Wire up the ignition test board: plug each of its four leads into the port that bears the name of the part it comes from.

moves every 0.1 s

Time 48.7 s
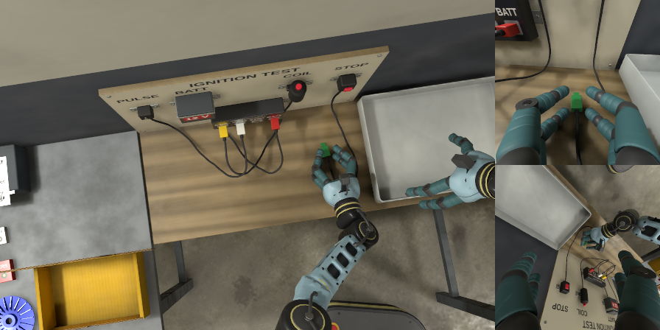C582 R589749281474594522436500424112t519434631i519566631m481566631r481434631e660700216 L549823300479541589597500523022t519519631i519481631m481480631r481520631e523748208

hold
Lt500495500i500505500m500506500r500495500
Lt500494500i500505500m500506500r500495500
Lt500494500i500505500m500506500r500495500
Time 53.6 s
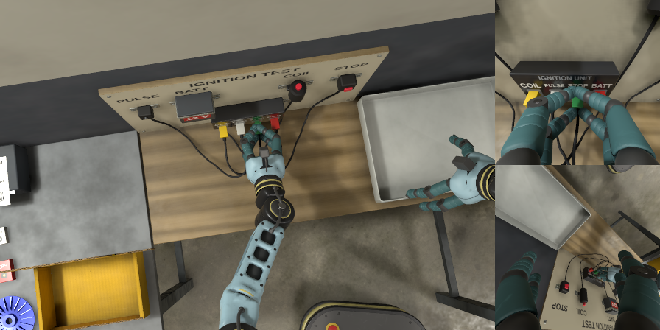C582 R589749280474594522436500424112t519434631i519566631m481566631r481434631e660700216 L506800309488548587599500514000t519502629i519494630m481492631r481509631e495729203

L499500511501500500500r500450438
L499501512
L499501513
L498501514
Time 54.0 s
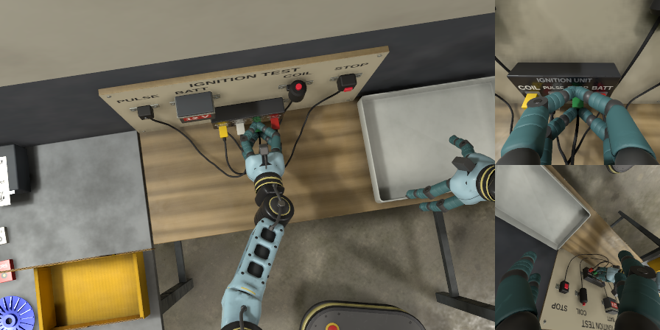C582 R589749280474594522436500424112t519434631i519566631m481566631r481434631e659700216 L506800311488548587599500514000t519502629i519494630m481492631r481509631e496729204

L499501511
hold
L499500507
L500499503
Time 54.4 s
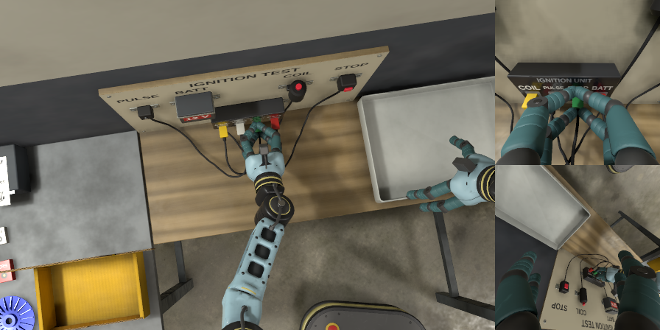C582 R589749280474594522436500424112t519434631i519566631m481566631r481434631e659700216 L506800311488548587599500514000t519502629i519494630m481492631r481509631e496729204

L500499502
hold
hold
hold
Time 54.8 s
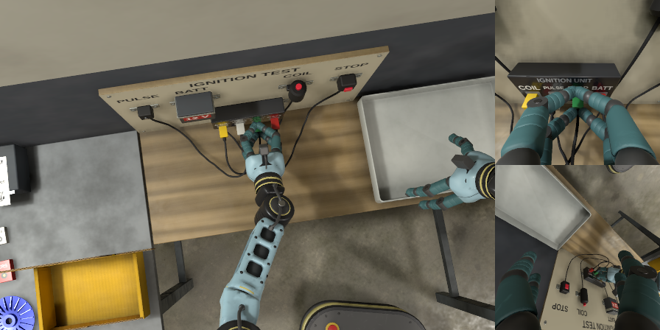C582 R589749281474594522435500424112t519434631i519566631m481566631r481434631e659700217 L506800311488548587599500514000t519502629i519494630m481492631r481509631e495729203

hold
hold
L501499500t500468472i500546447m500549445r500451446
L502499498t500484488i500531475m500533474r500466474
L502499497t500508500i500500497m500502496r500497496
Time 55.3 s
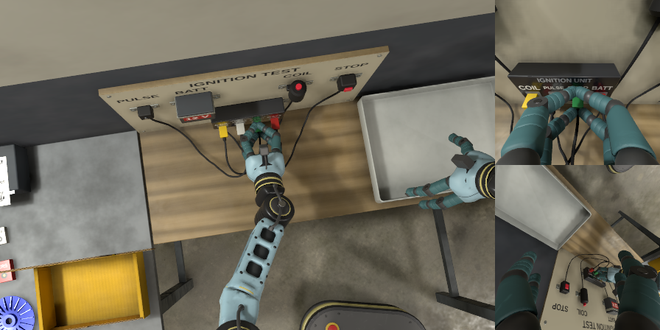C582 R589749281474594522436500424112t519434631i519566631m481566631r481434631e660700217 L506800311488547587599500514000t519504629i519494630m481492631r481509631e495729203

Lt500517502i500487501m500488500r500510500
L501499496i500486502m500487501r500512501
L501497495m500487501r500512501
L502492492m500495501r500505501
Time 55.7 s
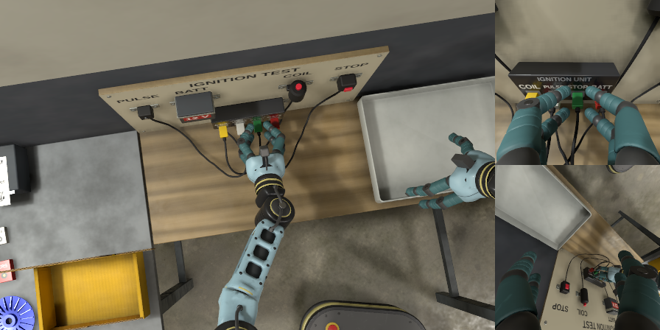C582 R589749281474594522436500424112t519434631i519566631m481566631r481434631e660700216 L506800310488547587599500514021t519519631i519482631m481479631r481520631e494729202

L503486488m500499500r500501500
L504481476r500499500
L506477463t500507500i500492500m500495500r500506500
L508475451t500511500i500488500m500490500r500510500
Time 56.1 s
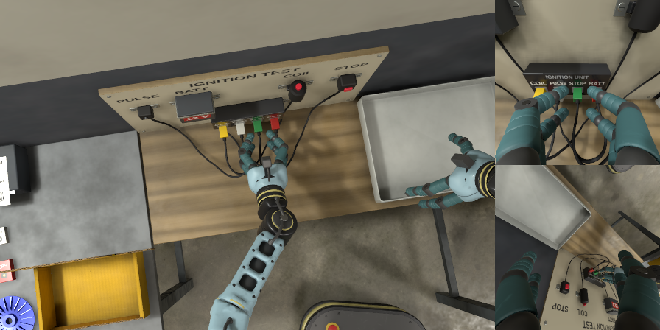C582 R589749281474594522436500424112t519434631i519566631m481566631r481434631e660700216 L507794302488547587599500514029t519523631i519478631m481477631r481523631e488725198

L509475445
L510477446i500494500
L509480451
L507485462
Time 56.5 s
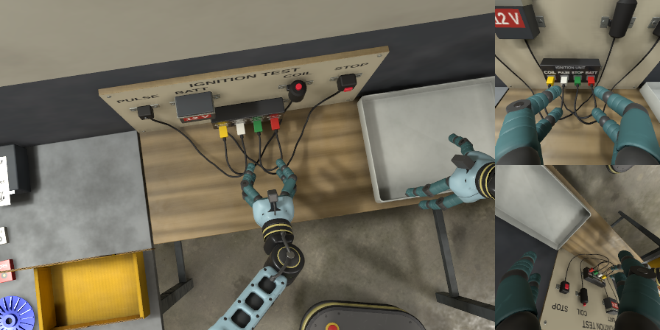C582 R589749281474594522436500424112t519434631i519566631m481566631r481434631e660700216 L510787285488547587599500514044t519531631i519470631m481470631r481530631e480719186

L505489473
L503494485
hold
L501498497
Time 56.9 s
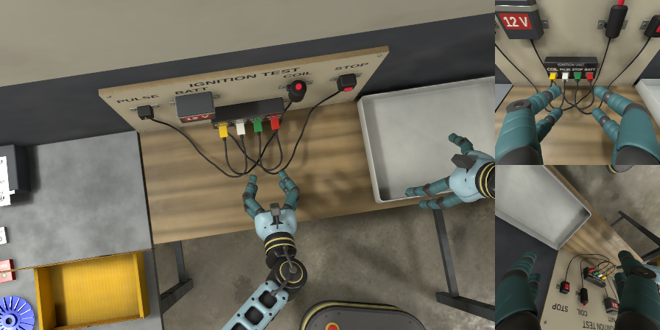C582 R589749281474594522436500424112t519434631i519566631m481566631r481434631e660700216 L510785280488547587599500514045t519531631i519470631m481469631r481530631e477716182

hold
hold
hold
hold
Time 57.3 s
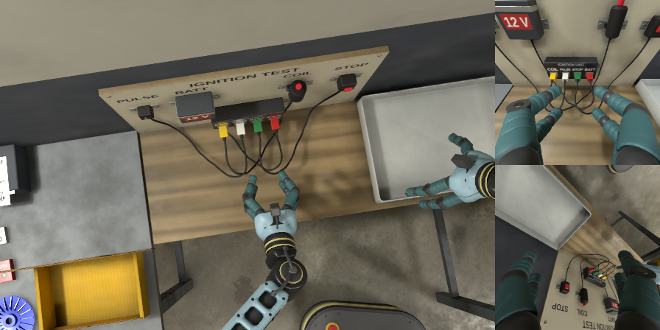C582 R589749281474594522436500424112t519434631i519566631m481566631r481434631e660700216 L510785280488547587599500514045t519531631i519470631m481469631r481530631e477716182

hold
hold
hold
hold
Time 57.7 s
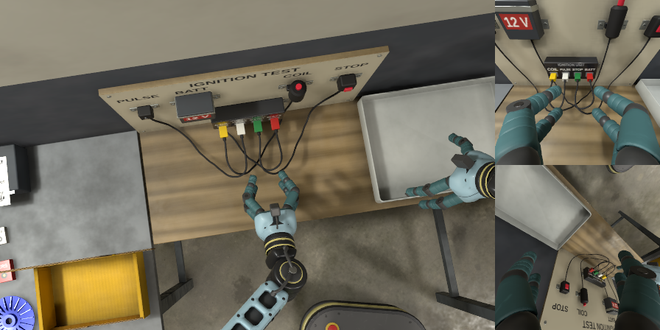C582 R589749281474594522436500424112t519434631i519566631m481566631r481434631e660700216 L510785280488547587599500514045t519531631i519470631m481469631r481530631e477716182

done
